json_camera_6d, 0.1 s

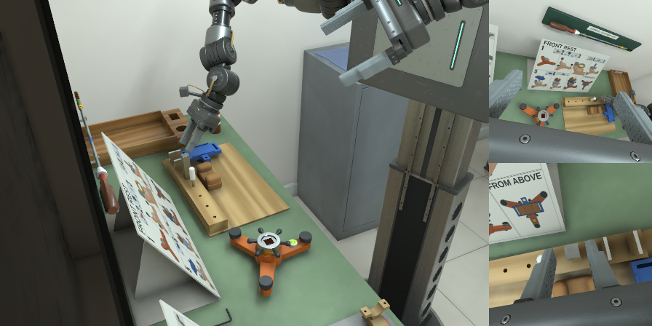R -166 -56 1314, -52 82 24, -45 -50 74, 36. L 146 -174 702, -81 42 40, -13 -80 58, 110. Base. Camera 843, -2 -83 -56
{"right": {"position": [-0.166, -0.056, 1.314], "rotation": [-0.730, -0.276, -0.625, -0.449, -0.495, 0.744], "gripper": 0.036}, "left": {"position": [0.146, -0.174, 0.702], "rotation": [-0.571, -0.419, -0.707, -0.130, -0.803, 0.581], "gripper": 0.110}, "base": [0.000, 0.000, 0.000]}

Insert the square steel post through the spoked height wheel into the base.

{"right": {"position": [-0.171, -0.044, 1.317], "rotation": [-0.730, -0.276, -0.625, -0.449, -0.495, 0.743], "gripper": 0.036}, "left": {"position": [0.146, -0.173, 0.702], "rotation": [-0.571, -0.418, -0.707, -0.131, -0.803, 0.581], "gripper": 0.110}, "base": [0.000, 0.000, 0.000]}
